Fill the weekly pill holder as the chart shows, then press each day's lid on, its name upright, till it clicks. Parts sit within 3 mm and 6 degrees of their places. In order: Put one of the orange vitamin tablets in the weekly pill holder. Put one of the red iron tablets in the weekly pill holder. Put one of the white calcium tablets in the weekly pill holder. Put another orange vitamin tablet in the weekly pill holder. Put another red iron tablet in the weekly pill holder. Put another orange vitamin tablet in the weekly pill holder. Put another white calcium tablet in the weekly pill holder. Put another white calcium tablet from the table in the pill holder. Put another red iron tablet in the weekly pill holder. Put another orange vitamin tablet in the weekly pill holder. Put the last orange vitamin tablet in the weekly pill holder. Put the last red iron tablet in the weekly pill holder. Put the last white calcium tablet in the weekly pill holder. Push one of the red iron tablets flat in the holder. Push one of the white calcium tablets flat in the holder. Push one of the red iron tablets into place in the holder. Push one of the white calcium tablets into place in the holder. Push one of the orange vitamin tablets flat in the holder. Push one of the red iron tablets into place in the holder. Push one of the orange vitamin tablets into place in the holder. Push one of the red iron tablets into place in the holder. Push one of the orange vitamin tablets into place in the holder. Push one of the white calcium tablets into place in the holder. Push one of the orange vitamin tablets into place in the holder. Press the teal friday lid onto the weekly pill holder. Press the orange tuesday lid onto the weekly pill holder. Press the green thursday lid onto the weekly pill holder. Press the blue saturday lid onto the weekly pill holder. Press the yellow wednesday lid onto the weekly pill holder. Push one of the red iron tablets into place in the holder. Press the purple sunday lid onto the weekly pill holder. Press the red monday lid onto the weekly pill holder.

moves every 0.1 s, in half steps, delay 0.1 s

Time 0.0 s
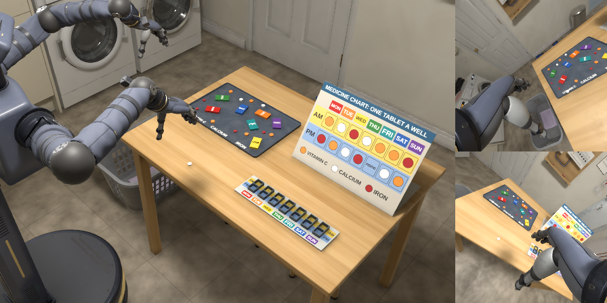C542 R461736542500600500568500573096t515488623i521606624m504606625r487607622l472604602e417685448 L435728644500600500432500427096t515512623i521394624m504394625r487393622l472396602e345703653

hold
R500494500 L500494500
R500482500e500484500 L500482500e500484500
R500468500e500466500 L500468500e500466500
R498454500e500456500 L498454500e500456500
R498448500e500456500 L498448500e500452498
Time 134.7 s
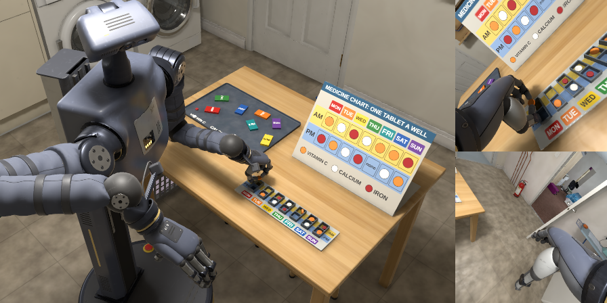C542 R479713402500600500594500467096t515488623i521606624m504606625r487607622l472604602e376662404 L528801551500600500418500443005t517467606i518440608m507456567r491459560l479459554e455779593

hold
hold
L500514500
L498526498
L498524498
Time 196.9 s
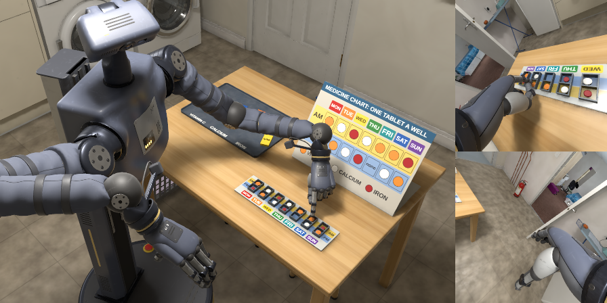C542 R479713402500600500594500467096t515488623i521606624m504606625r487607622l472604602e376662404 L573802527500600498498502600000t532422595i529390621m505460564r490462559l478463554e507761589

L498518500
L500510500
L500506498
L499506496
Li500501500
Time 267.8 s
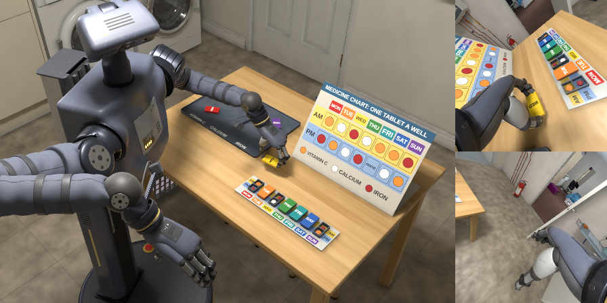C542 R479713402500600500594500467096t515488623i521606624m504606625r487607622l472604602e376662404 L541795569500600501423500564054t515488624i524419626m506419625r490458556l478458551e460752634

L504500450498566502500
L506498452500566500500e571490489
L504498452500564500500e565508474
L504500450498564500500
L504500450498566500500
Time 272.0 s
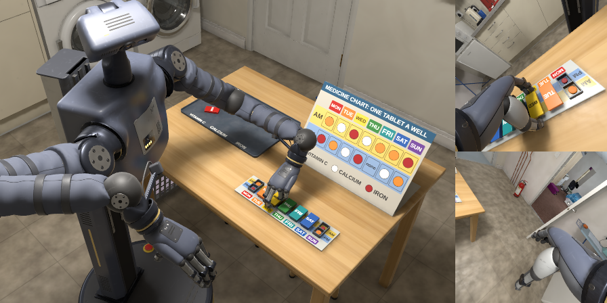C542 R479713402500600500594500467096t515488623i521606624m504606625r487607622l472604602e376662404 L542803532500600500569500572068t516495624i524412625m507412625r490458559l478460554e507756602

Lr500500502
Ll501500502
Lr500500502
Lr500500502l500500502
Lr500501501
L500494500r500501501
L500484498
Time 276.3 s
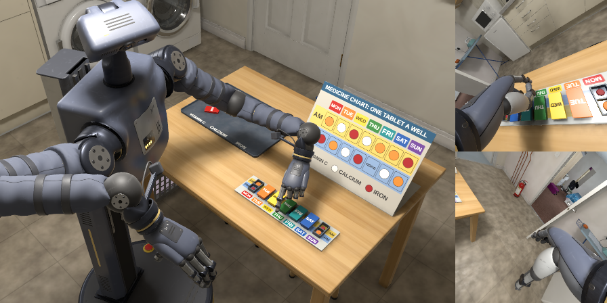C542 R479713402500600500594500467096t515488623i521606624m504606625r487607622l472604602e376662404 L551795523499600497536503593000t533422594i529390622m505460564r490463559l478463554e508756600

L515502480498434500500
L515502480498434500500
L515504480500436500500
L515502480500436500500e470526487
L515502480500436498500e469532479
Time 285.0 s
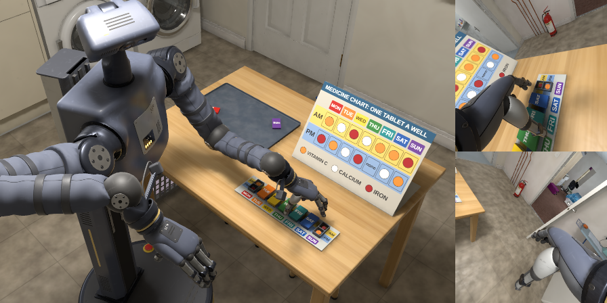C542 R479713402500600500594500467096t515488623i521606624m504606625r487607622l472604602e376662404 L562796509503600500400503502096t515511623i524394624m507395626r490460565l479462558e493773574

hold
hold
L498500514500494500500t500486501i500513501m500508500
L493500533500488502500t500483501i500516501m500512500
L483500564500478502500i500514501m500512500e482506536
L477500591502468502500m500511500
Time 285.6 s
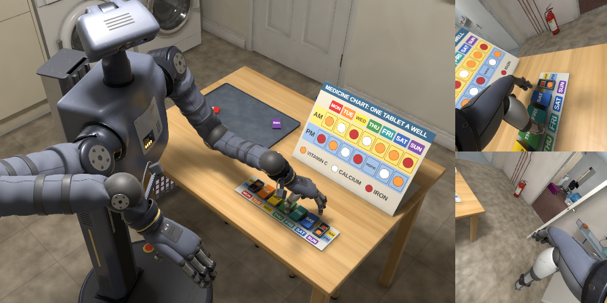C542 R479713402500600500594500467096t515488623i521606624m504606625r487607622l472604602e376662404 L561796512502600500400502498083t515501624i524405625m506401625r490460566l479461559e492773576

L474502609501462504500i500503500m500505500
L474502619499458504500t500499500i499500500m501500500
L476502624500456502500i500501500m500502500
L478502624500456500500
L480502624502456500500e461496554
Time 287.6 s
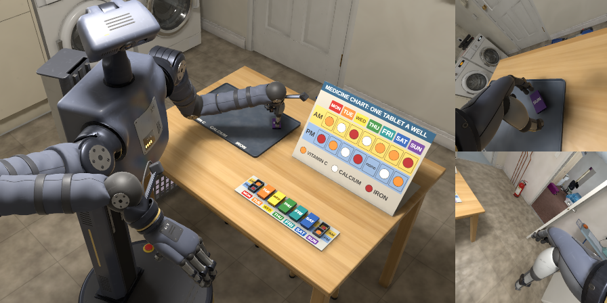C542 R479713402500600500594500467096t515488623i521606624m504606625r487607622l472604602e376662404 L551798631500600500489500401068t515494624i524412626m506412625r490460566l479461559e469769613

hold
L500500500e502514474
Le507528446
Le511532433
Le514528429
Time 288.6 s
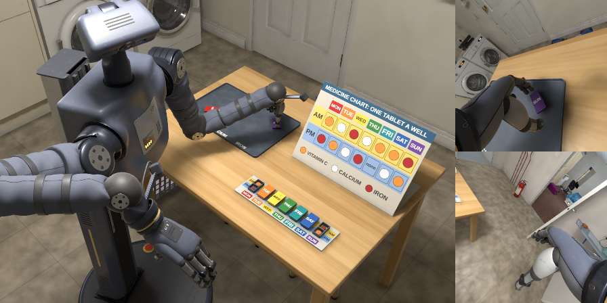C542 R479713402500600500594500467096t515488623i521606624m504606625r487607622l472604602e376662404 L551797631500600500489500401068t515494624i524412626m506412625r490460566l479461559e473777593

L501500518500492500500
L502500535500488500500
L504500527500492500500
hold
hold
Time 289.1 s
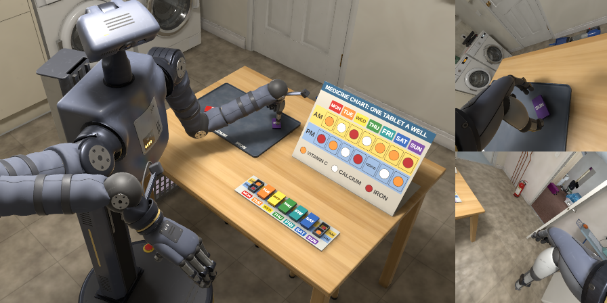C542 R479713402500600500594500467096t515488623i521606624m504606625r487607622l472604602e376662404 L551798636500600500494500400068t515494624i524412626m506412625r490460566l479461559e475776594

hold
hold
hold
L498518502
L498536502
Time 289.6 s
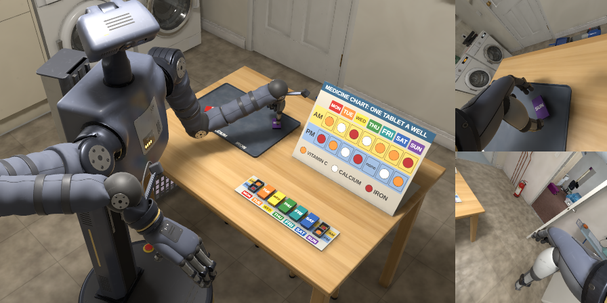C542 R479713402500600500594500467096t515488623i521606624m504606625r487607622l472604602e376662404 L551798636500600500494500400068t515494624i524412626m506412625r490460566l479461559e475776594

L498538502500498500500
L498530500
L498520500
L500512500
hold
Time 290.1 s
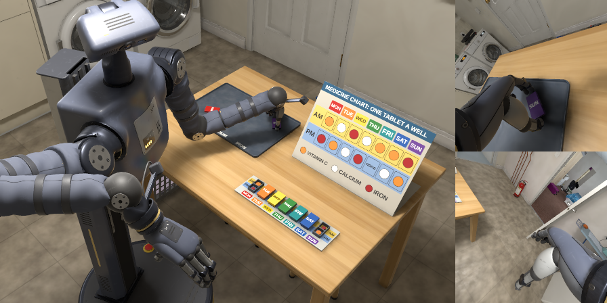C542 R479713402500600500594500467096t515488623i521606624m504606625r487607622l472604602e376662404 L551806636500600500495500400068t515494624i524412626m506412625r490460566l479461559e473777593

hold
L500502500t500494500i500504500m500504500
Lm500505500
Lt500494500i500505500
Lt500495500i500505500m500505500
Lt500495500i500505500m500505500
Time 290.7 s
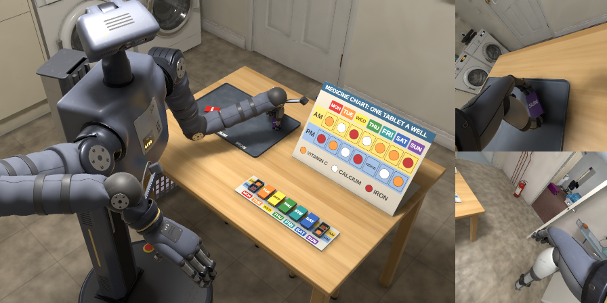C542 R479713402500600500594500467096t515488623i521606624m504606625r487607622l472604602e376662404 L551806636500600500495500400058t515489624i524416626m506416625r490460566l479461559e473777593

Lt499500500i499500500m500501500
Lt500490500i499504500m500503500l500500499
Lt501480498i499508499m500508499r500500497l500500497
Lt502472496i499513499m500512498l501500497
hold
Lt502473494i499514498m500513497r500500497l501499498
Ll500500498
Lr499500497l500500498
L500500500t502473495r499500497l500500498
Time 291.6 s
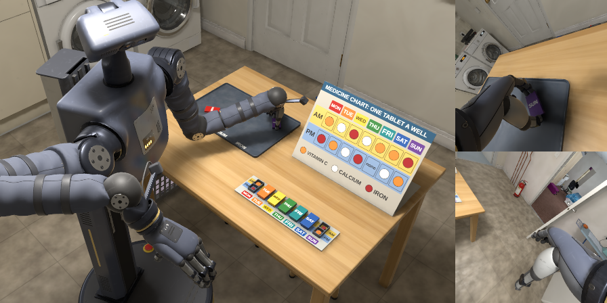C542 R479713402500600500594500467096t515488623i521606624m504606625r487607622l472604602e376662404 L551806636500600500495500400054t515487624i523418625m506418625r491460561l479460555e473777593

L500494500
L500484498r500499497l500499498
L496474487500502500500
L490468472500504500500
L483466443500510500500r500499499l500499499
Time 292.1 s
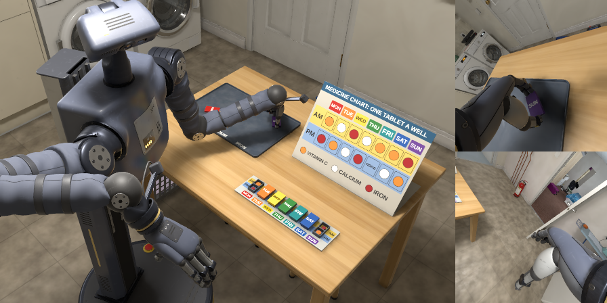C542 R479713402500600500594500467096t515488623i521606624m504606625r487607622l472604602e376662404 L550802634500600500494500400054t515487624i523418625m506418625r490459557l478459552e473777592

L477466417500514500500e475510478
L476474399500514500500e472512471
L478482389500516500500r500498499
L481492383500516502500
L485498384500516502500
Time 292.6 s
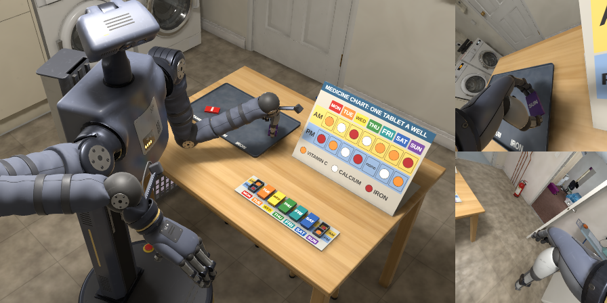C542 R479713402500600500594500467096t515488623i521606624m504606625r487607622l472604602e376662404 L544795609501600501481501402054t515487624i523418625m506418625r490458556l478459551e466780585

L491500385498518500500e486506459
L497500384498518500500e492504460
L503502385500516500500e502502454
L507500384500516500500e510500451
L513500383498518502500
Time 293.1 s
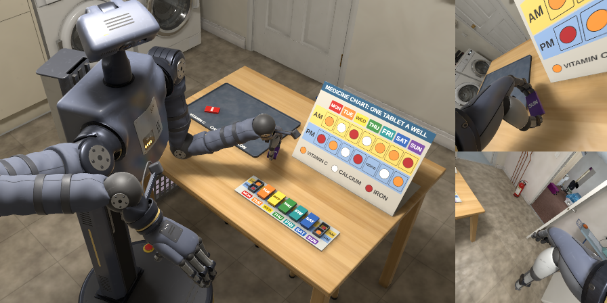C542 R479713402500600500594500467096t515488623i521606624m504606625r487607622l472604602e376662404 L543795581500600501468501405054t515487624i523418625m506418625r490457556l478459551e463782573

L519500384498518502500e524494453
L525500387500516500500e535492461
L530500389500516500500e547490473
L536500390498518500500e558486477
L540500391498518500500e565480476
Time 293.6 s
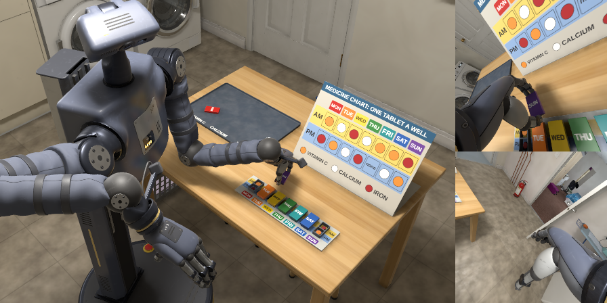C542 R479713402500600500594500467096t515488623i521606624m504606625r487607622l472604602e376662404 L549795547500600501452501412054t515487624i523418625m506418625r490457556l478459551e472780562

L546500394498516500500e570474471
L552500395498516500500e572468467
L555504398498518500500e573462465
L559510400498518500500e578454470
L562512405498518500500e583444473
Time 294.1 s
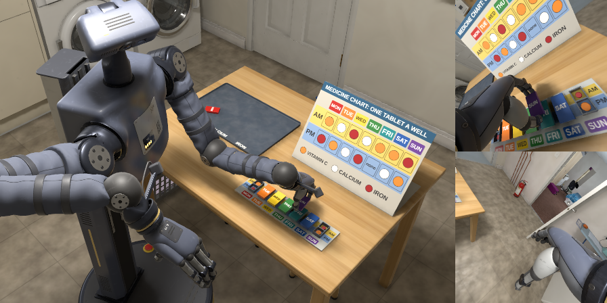C542 R479713402500600500594500467096t515488623i521606624m504606625r487607622l472604602e376662404 L563796518500600501438501421054t515487624i523418625m506418625r490457556l478459551e490772554

L561510413498516502500e578438470
L549510435498512502500e557448473
L533510459496508499500e535464483
L515506480e517482495
hold
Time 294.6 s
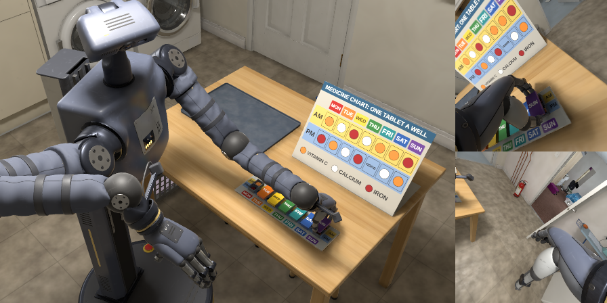C542 R479713402500600500594500467096t515488623i521606624m504606625r487607622l472604602e376662404 L575799500500600501430501429054t515487624i523418625m506418625r490457556l478459551e508758546

hold
L500500502500500500500
Lt501473495i500513499m499513498
hold
L500500500
hold
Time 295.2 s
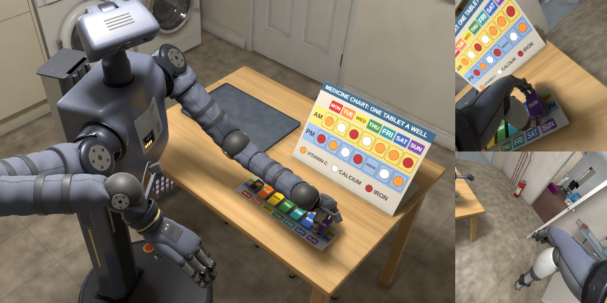C542 R479713402500600500594500467096t515488623i521606624m504606625r487607622l472604602e376662404 L575799500500600500430500429054t515487624i524418625m506418625r490457556l478459551e508758546

L500502500
L500510498
L501518496500498500500e504498499
L500516498e508496503
L502512500e507496505
L500512500e502498502
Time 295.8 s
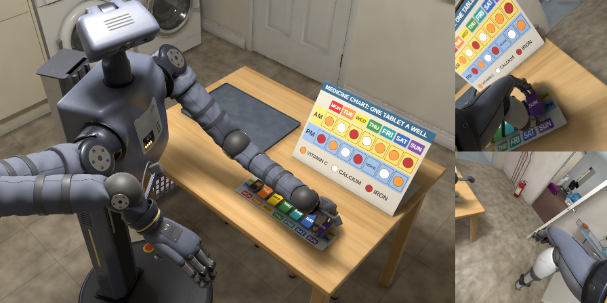C542 R479713402500600500594500467096t515488623i521606624m504606625r487607622l472604602e376662404 L575802500500600500431500428054t515487624i524418625m506418625r490457556l478459551e509757546

L500514500
L500518500t503473495m500513497
L500522500
hold
L500518502
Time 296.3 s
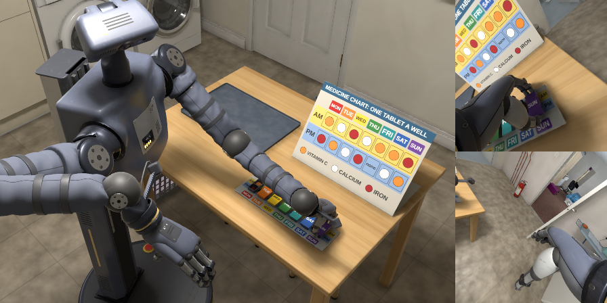C542 R479713402500600500594500467096t515488623i521606624m504606625r487607622l472604602e376662404 L576803500501600500431501428054t514487624i524418625m506418625r490457556l478459551e509757546

hold
hold
L500508502
L500500502t503479497i499510499m500510498
L500500500t501493500i500503500m500504500
Lt499501500i500499500m500499500
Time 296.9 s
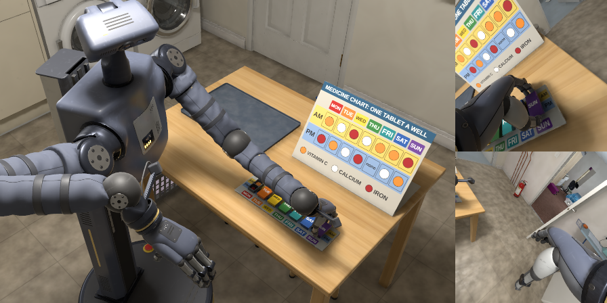C542 R479713402500600500594500467096t515488623i521606624m504606625r487607622l472604602e376662404 L575803500501600500431501428054t515487624i524418625m506418625r490457556l478459551e509757546

L500500500t500502500i500498500m500498500
Lt500503500i500497500m500497500
Lt500504500i500496500m500496500
Lt500506500i500494500m500494500r500502504l500501501
Li500497500m500497500r500501503l501502505
Lt500502500r500502507l500501504
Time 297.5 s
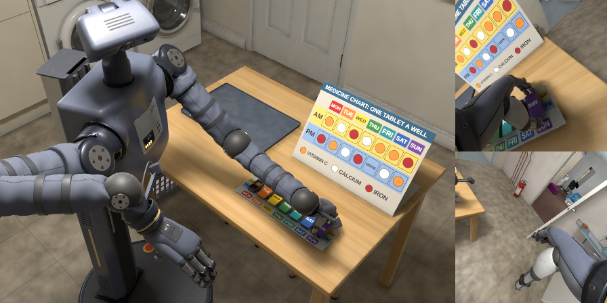C542 R479713402500600500594500467096t515488623i521606624m504606625r487607622l472604602e376662404 L576803500500600500431500428065t515493624i524413625m506413625r490457556l478459551e509757546

Lr500500504l500501503
Lr500500504l500500502
Lr500500502
Lr500500502l501500502
hold
Lr500500502l500500502
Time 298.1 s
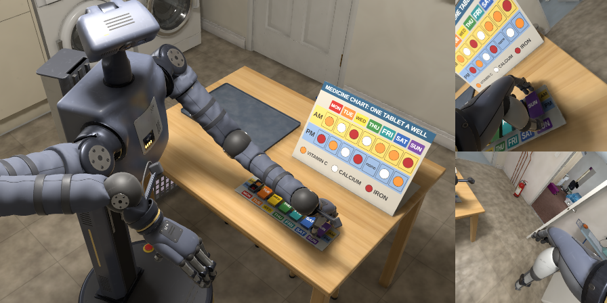C542 R479713402500600500594500467096t515488623i521606624m504606625r487607622l472604602e376662404 L575803500500600500431500428069t514495624i524411625m506411625r490459564l479461558e509757546

Lr500501501l500500502
L500492500
L500484502r500501501
L494474513500502500500
L486470526500506500500
L471472552500510500500
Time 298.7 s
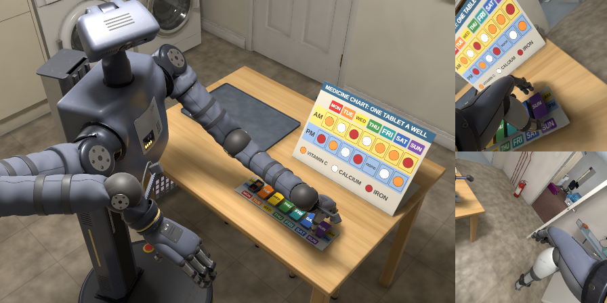C542 R479713402500600500594500467096t515488623i521606624m504606625r487607622l472604602e376662404 L575800501500600500430500429069t514495624i524411625m506411625r490460566l479461559e509758548

L459476574500514500500
L451486591500516500500e478534610
L446496596500518502500
L443502598500518502500
L445500600500518500500
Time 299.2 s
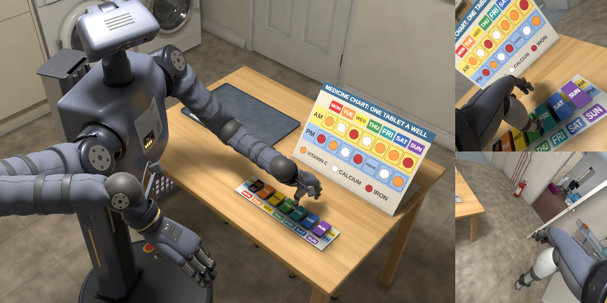C542 R479713402500600500594500467096t515488623i521606624m504606625r487607622l472604602e376662404 L564795520501600500421500438069t514495624i524411625m506411625r490460566l479461559e504766573

L445500600502518500500
L445500598502520502500e451488624
L445500598500518502500e449474625
L445500600500518500500e443460626
L445502600500518500500e439442628
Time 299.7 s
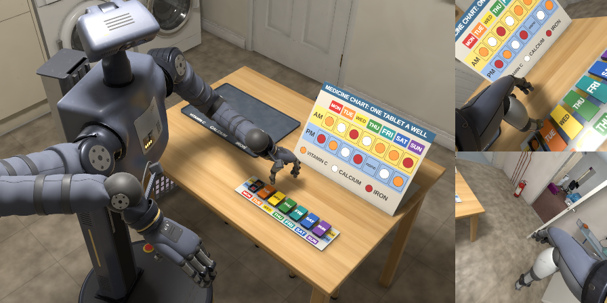C542 R479713402500600500594500467096t515488623i521606624m504606625r487607622l472604602e376662404 L547795550500600500411500454069t514495624i524411625m506411625r490460566l479461559e490765606

L445500598500518500500e439420626
L446500596500518500500e444394620
L451500589502518502500
L463500567502514502500
L475500542500508500500
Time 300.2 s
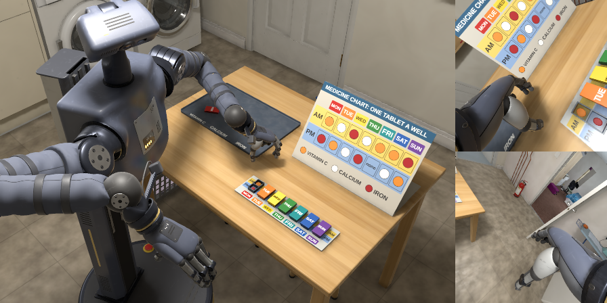C542 R479713402500600500594500467096t515488623i521606624m504606625r487607622l472604602e376662404 L533795576500600500405500470069t514495624i524411625m506411625r490460566l479461559e475741639

L489500520
L497500508
hold
hold
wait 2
Le481522495
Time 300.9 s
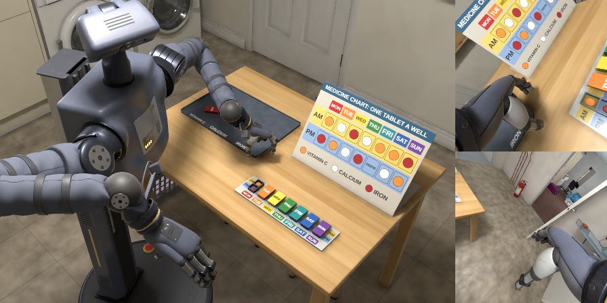C542 R479713402500600500594500467096t515488623i521606624m504606625r487607622l472604602e376662404 L531795579500600500404500472069t514495624i524411625m506411625r490460566l479461559e474730645

Le458548487
L500500500e444562481
Le442566472
Le441568466
Le442566460
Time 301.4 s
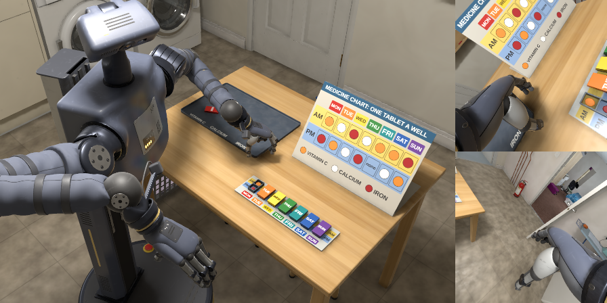C542 R479713402500600500594500467096t515488623i521606624m504606625r487607622l472604602e376662404 L531795579500600500404500472069t514495624i524411625m506411625r490460566l479461559e463741641

Le443564452
Le446562447
Le449560439
Le454558434
Le457554428
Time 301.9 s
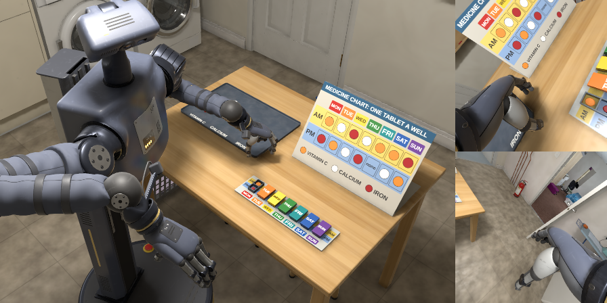C542 R479713402500600500594500467096t515488623i521606624m504606625r487607622l472604602e376662404 L531795579500600500404500472069t514495624i524411625m506411625r490460566l479461559e448758628

Le462550425
Le467546420
Le469542416
Le474538413
L499500504e478528423
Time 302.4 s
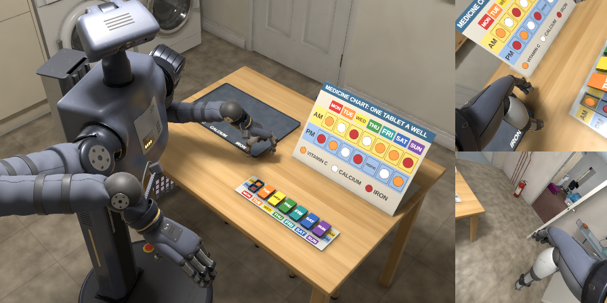C542 R479713402500600500594500467096t515488623i521606624m504606625r487607622l472604602e376662404 L531795579500600500404500472069t514495624i524411625m506411625r490460566l479461559e438772607

L495500515500504500500e481508467
L489500533502506500500
L476502561500510500500
L466502584500514500500
L460502597500518500500
